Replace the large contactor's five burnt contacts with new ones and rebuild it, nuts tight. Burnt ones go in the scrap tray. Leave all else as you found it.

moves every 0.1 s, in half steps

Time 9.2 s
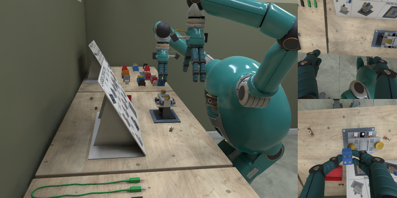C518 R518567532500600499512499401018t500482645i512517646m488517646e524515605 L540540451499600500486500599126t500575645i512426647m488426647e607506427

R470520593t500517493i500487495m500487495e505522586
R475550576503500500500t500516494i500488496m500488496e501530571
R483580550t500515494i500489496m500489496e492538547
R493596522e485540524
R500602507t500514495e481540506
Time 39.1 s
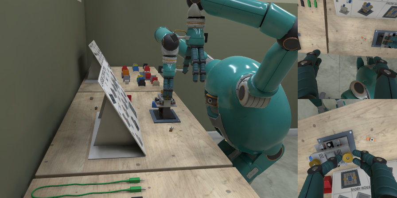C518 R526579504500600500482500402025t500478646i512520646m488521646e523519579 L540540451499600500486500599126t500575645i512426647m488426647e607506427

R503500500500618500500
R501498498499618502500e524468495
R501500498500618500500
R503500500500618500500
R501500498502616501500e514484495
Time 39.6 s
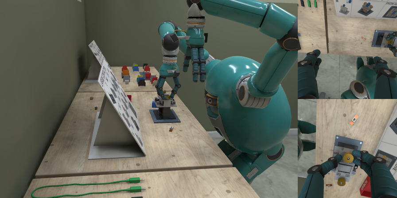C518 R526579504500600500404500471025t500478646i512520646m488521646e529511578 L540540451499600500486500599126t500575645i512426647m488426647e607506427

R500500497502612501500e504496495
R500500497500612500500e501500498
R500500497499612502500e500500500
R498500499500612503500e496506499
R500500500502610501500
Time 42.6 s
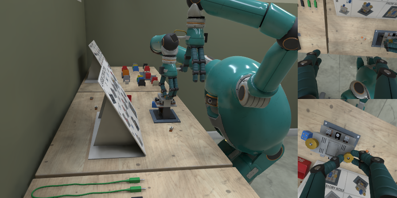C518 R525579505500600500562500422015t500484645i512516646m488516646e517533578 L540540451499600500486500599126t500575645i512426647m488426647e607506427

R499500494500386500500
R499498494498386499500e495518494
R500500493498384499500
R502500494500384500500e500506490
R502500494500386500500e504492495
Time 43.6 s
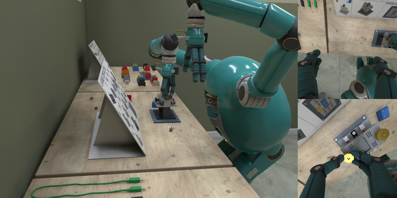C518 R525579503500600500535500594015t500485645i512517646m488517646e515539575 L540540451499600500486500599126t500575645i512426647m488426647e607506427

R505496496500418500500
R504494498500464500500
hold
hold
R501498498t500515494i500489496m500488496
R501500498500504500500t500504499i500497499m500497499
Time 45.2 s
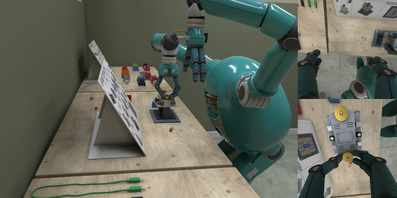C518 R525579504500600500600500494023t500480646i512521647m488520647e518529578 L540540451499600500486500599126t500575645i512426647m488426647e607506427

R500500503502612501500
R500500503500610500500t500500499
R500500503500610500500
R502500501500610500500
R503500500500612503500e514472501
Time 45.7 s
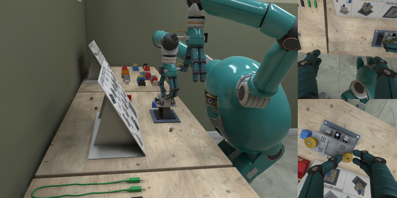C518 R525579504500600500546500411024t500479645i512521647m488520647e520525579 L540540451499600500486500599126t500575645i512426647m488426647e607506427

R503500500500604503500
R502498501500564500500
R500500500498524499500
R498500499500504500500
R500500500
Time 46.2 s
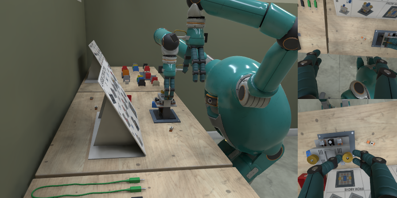C518 R525579504500600500508500400024t500479645i512521647m488520647e522521579 L540540451499600500486500599126t500575645i512426647m488426647e607506427

Rt500501500
Rt500499501i500495500m500495500
R499500502m500494500
R498500503500496500500i500495500
R498500503500488500500t500499500i500494500m500499500
R499500502500476500500t500505498i500496498m500495498e500500500
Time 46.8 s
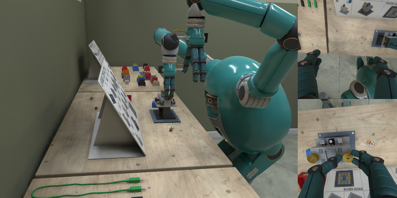C518 R525578504500600500512500401022t500478646i512517647m488517647e522521579 L540540451499600500486500599126t500575645i512426647m488426647e607506427

R499502502500444500500t500514495i500489496m500489496
R499502502501410498500t500522491i500483493m500482493
R499500502501392498500t500521491i500481492m500482492e487526498
R500500500500388500500i500481492m500481492
R500500500500388500500e490522497
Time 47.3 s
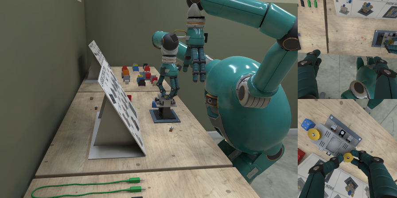C518 R525578504500600500579500439015t500483644i512516647m488515646e519526579 L540540451499600500486500599126t500575645i512426647m488426647e607506427

R500500500501390498500t500520491m500482493
R500500500501390498500i500481492
R500500500500390500500e492522494
R500500500500388500500
R500500500500388500500e494520495
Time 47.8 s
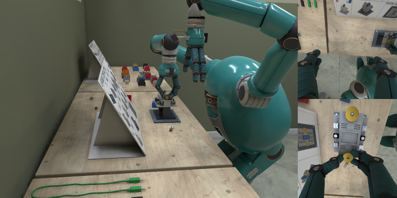C518 R525578504500600500593500536015t500483644i512516647m488514646e517533577 L540540451499600500486500599126t500575645i512426647m488426647e607506427

R498500499501390498500
R500500500501390498500e495520494
R500500500500390500500
R500500500500396500500e497512498
R498496499500434500500
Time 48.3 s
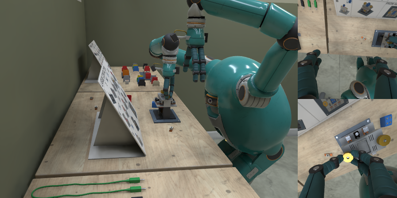C518 R525579504500600500519500598015t500483644i512516647m488514646e515538576 L540540451499600500486500599126t500575645i512426647m488426647e607506427

R498494499
hold
hold
R498490499
R498484499
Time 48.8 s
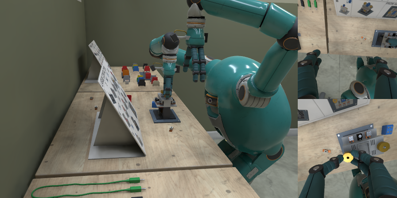C518 R525577504500600500509500600015t500483644i512516647m488514646e515538576 L540540451499600500486500599126t500575645i512426647m488426647e607506427

R498482499
R499482502500504500500
R502474517500522500500
R506470535500546500500t500515494i500485494m500487495
R511478556500570500500t500513495i500486495m500488495e504456561
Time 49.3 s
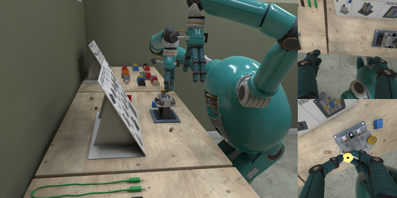C518 R526571509500600500532500595015t500483644i512516647m488514646e516534579 L540540451499600500486500599126t500575645i512426647m488426647e607506427

R511492571500588500500e507450583
R512498580500598500500t500515494i500485494m500487495e506464588
R512500580500598500500t500518492i500484493m500486494e507476583
R514504578500598500500t500520491i500482493m500484493e513476582
R512512577500600500500t500521490i500481492m500483492e517480580
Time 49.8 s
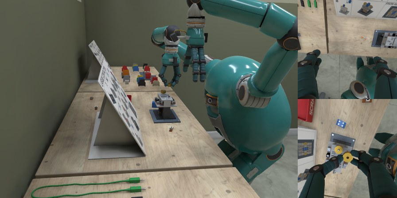C518 R530571530500600500594500534015t500482645i512515647m488514646e518524601 L540540451499600500486500599126t500575645i512426647m488426647e607506427

R511526571500600500500e516490575
R510542563501598498500i500482492e510506563
R510554553501598498500
R508562546500598500500
R507566540500598500500
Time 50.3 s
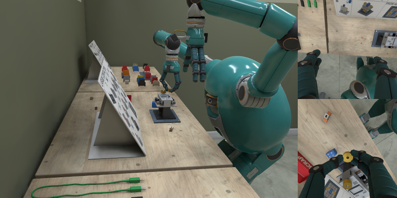C518 R532584545500600499584500446015t500483645i512515646m488514646e521525618 L540540451499600500486500599126t500575645i512426647m488426647e607506427

R507570538500598500500e507510533
R505570534502596501500e506506525
R505564529500590500500e504510521
R506550519500568500500e499512514
R502538511500544500500e498510503
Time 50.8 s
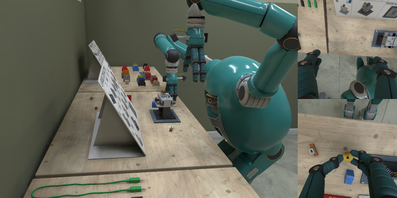C518 R533601552500600500524500403015t500483645i512515646m488514646e523528625 L540540451499600500486500599126t500575645i512426647m488426647e607506427

R500528503500522500500t500518492i500483493m500486494
R502520501t500514494i500487495m500489496
R500510500
hold
R500500500
hold
R500500500t500511496i500490497m500491497
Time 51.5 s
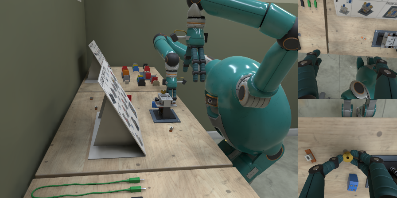C518 R533605553500600500518500402015t500482645i512515647m488514646e522530625 L540540451499600500486500599126t500575645i512426647m488426647e607506427

R500500500500498500500t500504499i500497499m500497499
Rt500499500i500501500m500501500
R500498500t500498500i500502500m500502500
R498494499500504500500t500497500i500503500m500503500
R498478496500520500500t500496500i500504500m500504500
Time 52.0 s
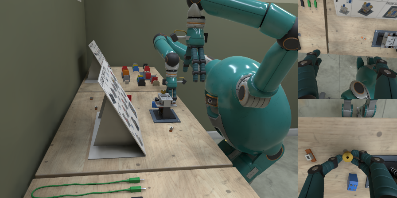C518 R533604553500600500518500402021t500479645i512518647m488517647e522530625 L540540451499600500486500599126t500575645i512426647m488426647e607506427

R498460496500538500500t500495500i500506500m500508500
R496452489500566500500t500497500m500506500
R493450482502590501500t500499500e516458489
R491450478502600501500e519452482
R491452478500602500500e519458482
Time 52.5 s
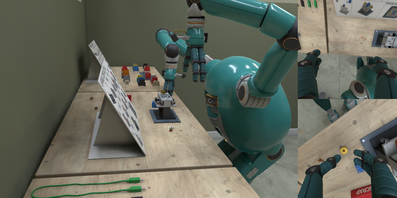C518 R532592549500600500455500411031t500475645i512524647m488523647e526521623 L540540451499600500486500599126t500575645i512426647m488426647e607506427

R491452478500604500500e515466484
R490452477500604500500e508478483
R489452474500602503500e497494480
R489454474500602503500e493500480
R489456472500604500500e497492475
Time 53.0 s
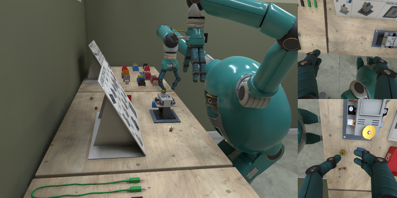C518 R529579543500600500401500485031t500476645i512524647m488524647e527516618 L540540451499600500486500599126t500575645i512426647m488426647e607506427

R486460469500604500500e496492472
R485466464502604501500e492498464
R483472460502604501500e493496460
R482482454499602502500e501484456
R483494452499600502500e509476454
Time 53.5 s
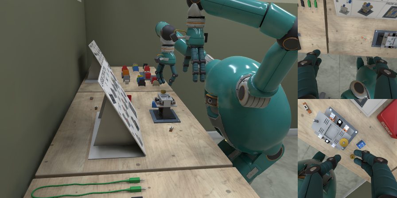C518 R525570533500600500432500573031t500476645i512524647m488524647e526513608 L540540451499600500486500599126t500575645i512426647m488426647e607506427

R485508461500584500500
R487514470502560501500
R494510485500532503500
R498504496499512502500
hold
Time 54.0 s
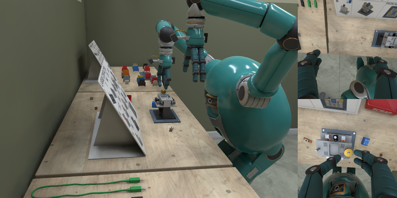C518 R523572526500600500473500596031t500476645i512524647m488524647e527511601 L540540451499600500486500599126t500575645i512426647m488426647e607506427

hold
R500500500
hold
hold
R500516500
R498530499
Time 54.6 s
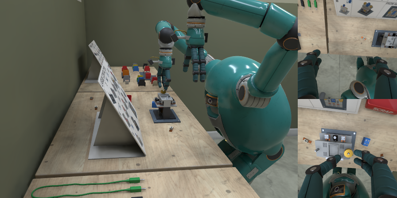C518 R523575526500600500473500596031t500476645i512524647m488524647e526511601 L540540451499600500486500599126t500575645i512426647m488426647e607506427

R498534499
R500526500
R500514500
hold
Rt500499501
hold
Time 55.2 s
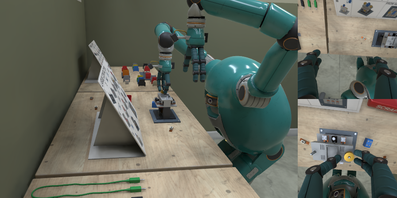C518 R523578526500600499473500596030t500476645i512524647m488524647e525513601 L540540451499600500486500599126t500575645i512426647m488426647e607506427

Rt500502501i500495500m500495500
Rt500503501i500494500m500494500
Rt500504501i500494500
Rt500505500i500498499m500499499
Rt500506500i500499499m500500499
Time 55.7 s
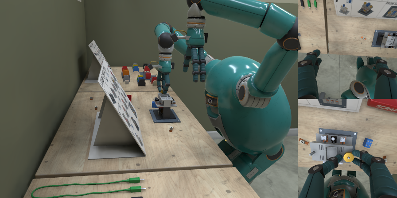C518 R522579526500600500473500596022t500480646i512519647m488520647e525514601 L540540451499600500486500599126t500575645i512426647m488426647e607506427

Rt500506499
Rt500505500
Rt500501500
Rt500513494i500488496m500489496
Rt500526486i500477491m500478492
R502500501500498500500t500535477i500470486m500471487
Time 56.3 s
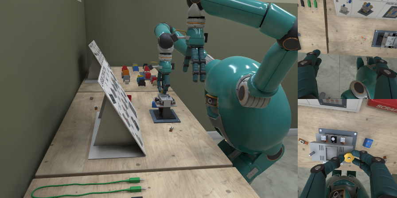C518 R522579526500600500472500596015t500485645i512517646m488518646e525514600 L540540451499600500486500599126t500575645i512426647m488426647e607506427

R502500501500488500500
R500498500500478500500
R500498500500470500500t500533479
R499498502498464499500i500471486e497504500
R499498502498454499500
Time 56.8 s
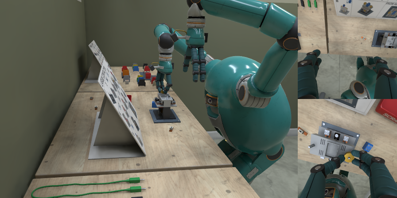C518 R523579526500600500449500586014t500486644i512517646m488517645e524515601 L540540451499600500486500599126t500575645i512426647m488426647e607506427

R499498502500452500500
R500498500500468500500
hold
hold
R499498502500454500500t500531481i500474488m500475489
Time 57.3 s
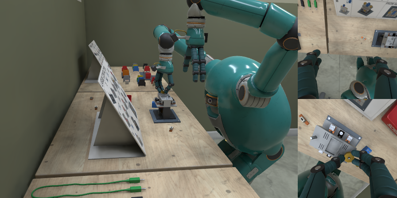C518 R523579526500600500431500572014t500486644i512517646m488517645e523517601 L540540451499600500486500599126t500575645i512426647m488426647e607506427

R499498502498408499500t500526486i500478491m500480492
R499498502498390499500t500523488i500481492m500483493e485526504
R497498500500390500500t500521490i500483493m500485494
R497500500500390500500t500519491i500484494m500486495
R497500500500388497500t500518492i500485495m500487496e486528499
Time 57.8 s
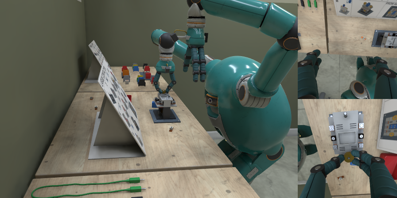C518 R523579527500600500402500480015t500485645i512517646m488518646e519524602 L540540451499600500486500599126t500575645i512426647m488426647e607506427

R498500499500388497500t500517492i500486495m500488496
R497500498500388500500i500487495m500489496
R497500498500388500500t500517493
R497500498500390500500t500517493i500488496m500490497e490522493
R498500496500390497500t500516493i500489496
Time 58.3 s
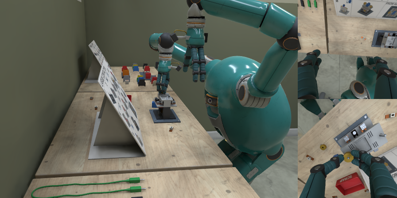C518 R523579527500600500467500406016t500484645i512517646m488517646e515531601 L540540451499600500486500599126t500575645i512426647m488426647e607506427

R498500496500388497500m500491497
R498500496500388500500e490524493
R499500494500388500500
R499500494500388500500
R499500494500388497500e500502497
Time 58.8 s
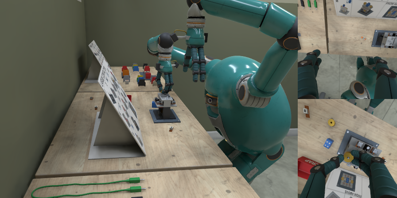C518 R522579527500600500564500423016t500484645i512517646m488517646e513538600 L540540451499600500486500599126t500575645i512426647m488426647e607506427

R499500494500388497500
R501500496500388500500e499502494
R502500494500388500500e502492497
R502500494500388500500
R502500494500388497500e500500497
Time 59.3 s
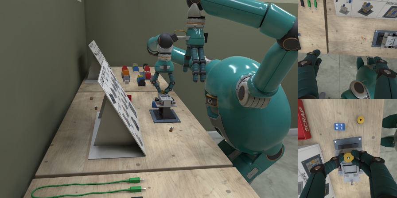C518 R522579527500600500599500516016t500484645i512517646m488517646e513538599 L540540451499600500486500599126t500575645i512426647m488426647e607506427

R502500494500390497500e502494501
R504500495500390500500
R502500497500396500500e501496498
R502500497500432500500
hold
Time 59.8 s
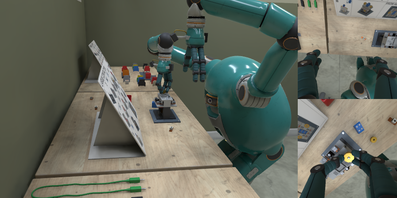C518 R522579526500600500557500582016t500485645i512518646m488518646e513537599 L540540451499600500486500599126t500575645i512426647m488426647e607506427

hold
hold
Rt500508497i500494498m500495499
R501500498500504500500t500499500i500499500m500499500
R501500498500512500500t500498500i500501500m500501500e503492500
R501500498500524500500t500497500i500502500m500502500
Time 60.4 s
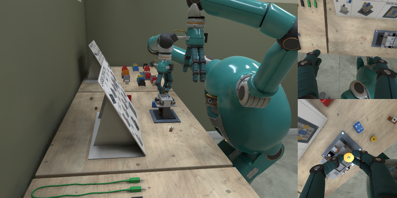C518 R522579526500600500562500579019t500483645i512519647m488519646e513536599 L540540451499600500486500599126t500575645i512426647m488426647e607506427

R500500500500560500500
R499502502500596500500e508478509
R499502502500614500500m500499500
R500500503500618500500e511472508
R500500503500618500500
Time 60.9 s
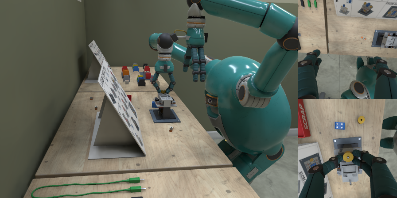C518 R522579526500600500600500498022t500481645i512521646m488520646e515531600 L540540451499600500486500599126t500575645i512426647m488426647e607506427

R500500503499618502500t500501500i500499500e514470505
R502500501500618503500
R503498502500618500500e515470504
R503500502500618500500
R503500502500618500500t500502499e516470502
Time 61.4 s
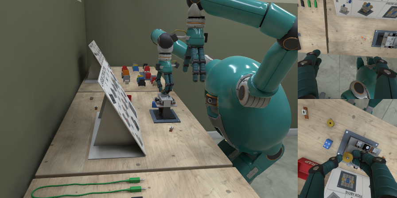C518 R522579527500600500544500410022t500480646i512520646m488519646e519523602 L540540451499600500486500599126t500575645i512426647m488426647e607506427

R503500500500618500500
R503498500500618500500t500503499e520468500
R503500500499618502500t500503499
R501500498500618503500
R501500498502618501500t500503499e522466494
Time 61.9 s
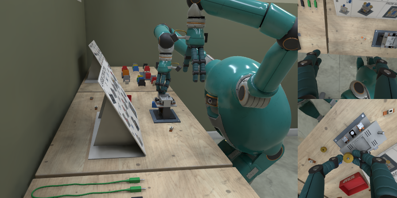C518 R523579527500600500441500420021t500481645i512520646m488519646e524515602 L540540451499600500486500599126t500575645i512426647m488426647e607506427

R501500498500616500500
R502498497499614502500
R500500497500614500500e511486496
R500500497500612500500e502498497
R500500497502612501500m500498499e500500497
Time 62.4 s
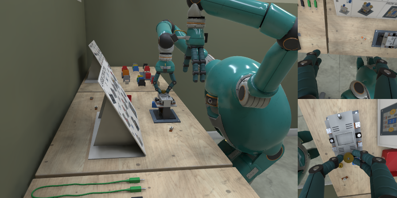C518 R523579526500600500401500512020t500482645i512520646m488520647e528510600 L540540451499600500486500599126t500575645i512426647m488426647e607506427

R498500499502612501500e497502498
R498500499500610503500
R500500500499580502500e502498501
R501500498500536500500t500501500
hold
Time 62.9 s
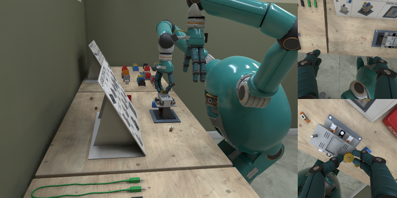C518 R523579526500600500430500571020t500482645i512520646m488520646e528510600 L540540451499600500486500599126t500575645i512426647m488426647e607506427

hold
R500500500500498500500t500499500i500499500m500500501
R500500500500494500500e490514503
R500500500500488500500t500505499i500495499m500496499e484524505
R500500500500476500500t500511496i500491497m500491497
R500500500500440500500t500508498i500494498m500494498
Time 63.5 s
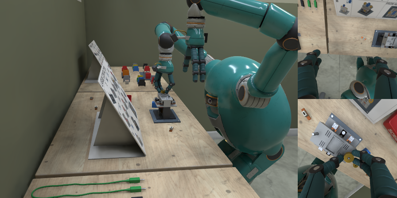C518 R523579526500600500423500564018t500484645i512518646m488519646e525513600 L540540451499600500486500599126t500575645i512426647m488426647e607506427

R502500501498404499500t500508497i500493498m500493498
R500500503498386499500t500509497i500493498e481530506
R499500502500382500500
R499500502500382500500t500510497i500492498m500492498
R497500500501382498500t500511496e483528500
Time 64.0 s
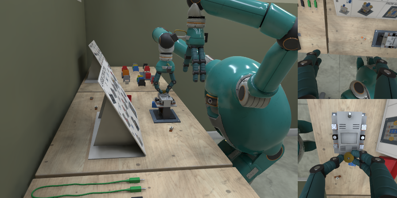C518 R523579527500600500405500470017t500484645i512517646m488519646e520521602 L540540451499600500486500599126t500575645i512426647m488426647e607506427

R497500500501382498500t500513495i500491497m500490497
R498500499498382499500t500515494i500490497e490520500
R497500498498382499500t500516493i500490496m500490496e493516500
R497500498500382500500
R498500496500382500500
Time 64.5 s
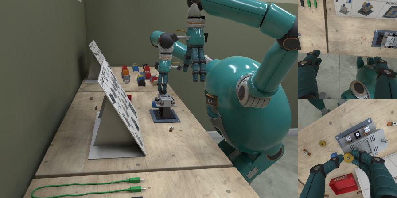C518 R522579527500600500483500402016t500483645i512516646m488517646e517527602 L540540451499600500486500599126t500575645i512426647m488426647e607506427

R498500496501382498500e488526496
R498500496501382498500
R499498494500382500500
R499498494498382499500e490524493
R499500494500382497500
